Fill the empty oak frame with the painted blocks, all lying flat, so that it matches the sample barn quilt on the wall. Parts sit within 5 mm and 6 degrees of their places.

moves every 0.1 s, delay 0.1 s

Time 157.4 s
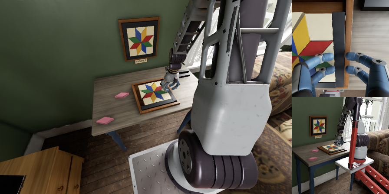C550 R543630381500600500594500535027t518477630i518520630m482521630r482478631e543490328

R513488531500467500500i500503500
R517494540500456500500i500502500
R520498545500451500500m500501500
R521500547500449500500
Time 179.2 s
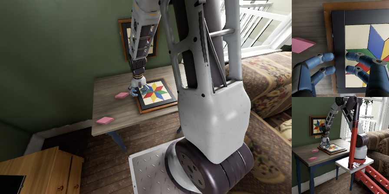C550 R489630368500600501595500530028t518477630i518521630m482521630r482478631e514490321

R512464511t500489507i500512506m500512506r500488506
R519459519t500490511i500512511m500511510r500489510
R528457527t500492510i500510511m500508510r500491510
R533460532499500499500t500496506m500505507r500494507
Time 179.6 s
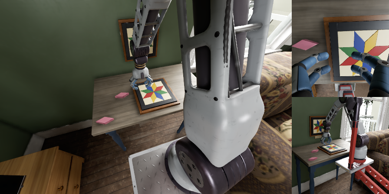C550 R494615373499600501595500530056t518464637i518536636m482536636r482465636e521484314

R533465531t500497502
R528473527t500499500m500501501r500499501
R520483519t500498500
R512492512t500501500
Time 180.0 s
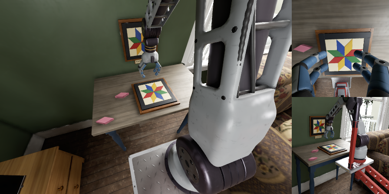C550 R508599386500600500595500530067t518459643i518542643m482541643r482459643e529482313

R505497506
Rt500501500
R500500500
hold
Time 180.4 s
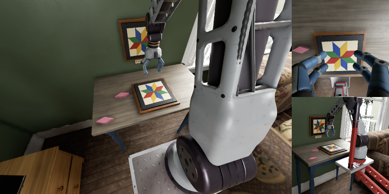C550 R511597390500600500595500530066t518459643i518542643m482541643r482459643e530482314

hold
hold
hold
hold
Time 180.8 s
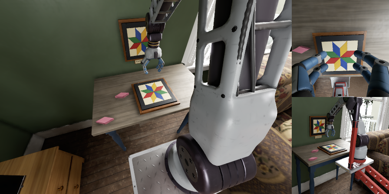C550 R511597390500600500595500530066t518459643i518542643m482541643r482459643e530482314

hold
hold
hold
hold
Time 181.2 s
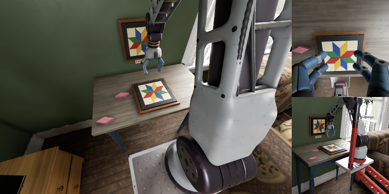C550 R511597390500600500595500530066t518459643i518542643m482541643r482459643e530482314

done
